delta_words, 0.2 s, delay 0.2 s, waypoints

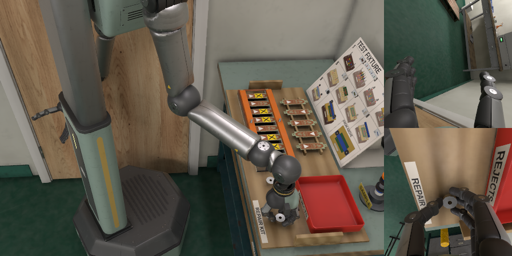R 297 1035 643, 10 99 0, 99 -10 9, 23, tips 0 -18 145, 23 11 146, 0 23 148, -23 11 145. L -564 1190 1150, -64 47 -60, -63 -77 7, 126, tips 0 76 145, 23 -74 147, 0 -74 147, -23 -74 147. Base. Camera 1845, 2 71 70, 100 -3 0

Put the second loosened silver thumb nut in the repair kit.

R right 1 ccw 1 close 1i500500500m500501500r500498499 L right 0 B500500500
